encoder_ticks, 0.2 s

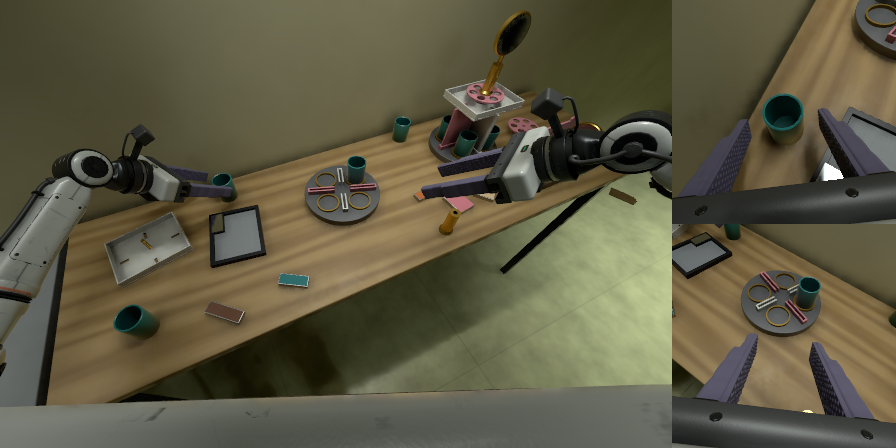R joints 53 72 -60 114 -89 44 -18, 510 -208 183, 45 57 -68, 78 -62 0, 62. L joints 30 39 -21 79 67 -59 146, 629 287 65, 56 -43 -71, -61 -79 0, 80. Torso joints 383. Base. Camera 143 -2 561, 58 -2 -81, -3 -100 0
2656,2863,1363,3342,1036,2549,1843,62,2385,2488,1815,2947,2810,1374,3712,80,383,0,0,2048

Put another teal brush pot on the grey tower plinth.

2656,2864,1363,3341,1037,2549,1842,62,2406,2449,1797,2889,2795,1395,3688,65,383,0,0,2048
